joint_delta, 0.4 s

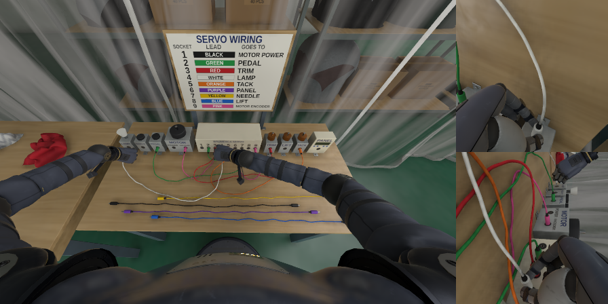R joints 44 22 -79 81 19 -22 -22, 580 34 45, 71 3 -71, 1 100 5, 3, tips 14 33 125, 16 57 126, 7 44 66, -10 42 59, -21 41 53. L joints 44 63 -74 70 68 -26 -107, 586 534 42, 72 52 -47, 1 67 74, 2, tips 14 -34 124, 16 -58 125, 7 -44 67, -10 -42 59, -22 -41 54. Torso joints 797. Base. Head 0 54. Camera 123 0 698, 58 0 -81, 0 -100 0

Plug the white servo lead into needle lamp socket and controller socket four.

R493489517496492477513497t501507498i501494498m500500500r500500500l500500500 L496495504493483513518498t501494498i501506498m500500500l500500500
